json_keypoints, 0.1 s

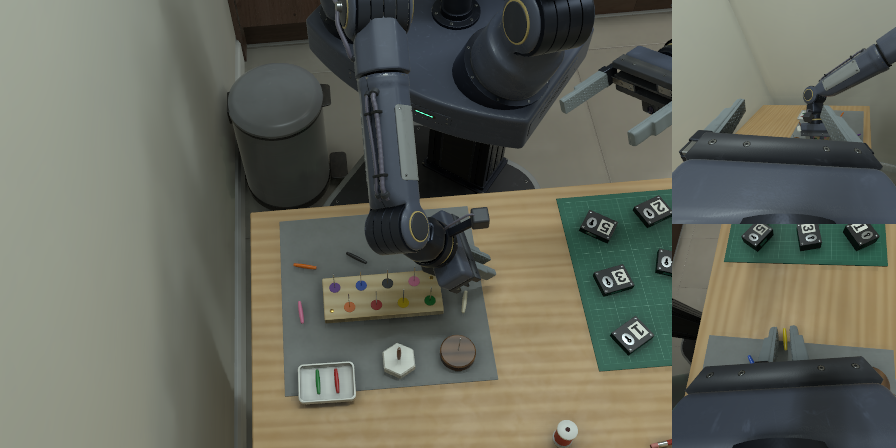R 388 297 38, -47 43 -77, 68 73 -1, 16. L 284 373 343, 93 -36 -7, -36 -84 -40, 110. Camera 987 502 1159, -41 -34 -85, -57 82 -5
{"right": {"points": [444.6, 245.8, 130.2, 375.6, 284.1, 38.1, 400.1, 310.7, 37.8]}, "left": {"points": [172.6, 417.2, 352.0, 260.6, 318.8, 317.3, 307.5, 428.2, 369.6]}}

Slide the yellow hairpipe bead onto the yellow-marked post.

{"right": {"points": [444.5, 246.5, 122.3, 376.8, 286.3, 30.2, 398.7, 309.9, 29.9]}, "left": {"points": [172.6, 417.2, 351.9, 260.6, 318.8, 317.2, 307.5, 428.2, 369.7]}}
